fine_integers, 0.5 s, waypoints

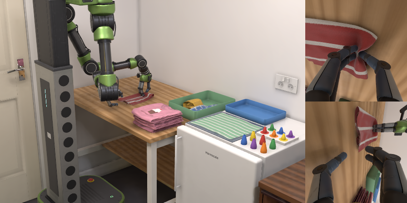R 309 -1 52, 82 12 -56, 55 7 83, 44, tips 0 -31 145, 12 30 147, -12 30 147. L 564 71 21, -21 -1 -98, 98 5 -21, 1, tips 0 14 146, 12 -4 148, -12 -5 147. Base. Camera -1126 -2222 956, 58 75 -33, 79 -61 0
30864,-112,5198,15361,17619,9458,4361,0,-3097,14541,1152,2973,14664,-1151,2973,14681,56356,7059,2086,-20555,-21709,2318,125,0,1371,14615,1152,-398,14794,-1151,-529,14742,0,0,0

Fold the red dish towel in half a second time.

30933,-107,5172,15364,17622,9449,4338,0,-3103,14536,1152,2983,14657,-1151,2982,14675,56052,7113,3679,-20769,-21939,1798,0,0,-1975,12484,1152,2502,12994,-1152,2214,13123,5,0,-1
